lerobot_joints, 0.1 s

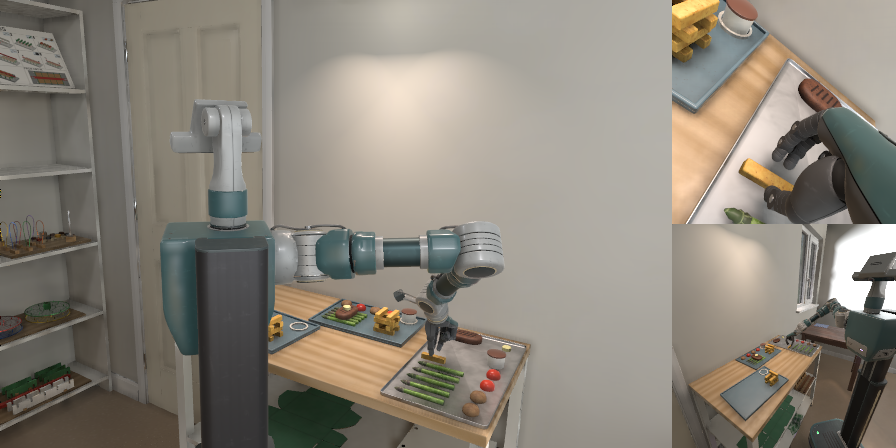R joints 71 115 -110 111 36 -31 78, 279 -581 41, 3 2 -100, 72 -70 1, 24, tips 15 27 124, 24 67 125, 6 66 125, -10 40 66, -21 39 60. Torso joints 748. Base. Camera -922 28 691, 95 -24 -22, -24 -97 3
{"j1.pos": 71.5, "j2.pos": 115.1, "j3.pos": -110.1, "j4.pos": 110.6, "j5.pos": 36.0, "j6.pos": -30.6, "j7.pos": 78.3, "grip.pos": 25, "thumb_x.pos": 15.2, "thumb_y.pos": 27.4, "thumb_z.pos": 124.4, "index_x.pos": 23.7, "index_y.pos": 66.7, "index_z.pos": 125.0, "middle_x.pos": 6.2, "middle_y.pos": 66.5, "middle_z.pos": 125.0, "ring_x.pos": -10.0, "ring_y.pos": 39.9, "ring_z.pos": 66.0, "little_x.pos": -21.2, "little_y.pos": 39.0, "little_z.pos": 59.6, "t1.pos": 748.3, "forward.pos": 0.0, "left.pos": 0.0, "turn_left.pos": 0.0}

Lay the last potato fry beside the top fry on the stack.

{"j1.pos": 72.3, "j2.pos": 114.5, "j3.pos": -111.7, "j4.pos": 110.2, "j5.pos": 34.5, "j6.pos": -30.4, "j7.pos": 79.8, "grip.pos": 25, "thumb_x.pos": 15.4, "thumb_y.pos": 27.4, "thumb_z.pos": 124.4, "index_x.pos": 23.6, "index_y.pos": 66.7, "index_z.pos": 125.0, "middle_x.pos": 6.1, "middle_y.pos": 66.6, "middle_z.pos": 125.5, "ring_x.pos": -10.1, "ring_y.pos": 39.9, "ring_z.pos": 65.8, "little_x.pos": -21.3, "little_y.pos": 39.4, "little_z.pos": 59.2, "t1.pos": 748.4, "forward.pos": 0.0, "left.pos": 0.0, "turn_left.pos": 0.0}
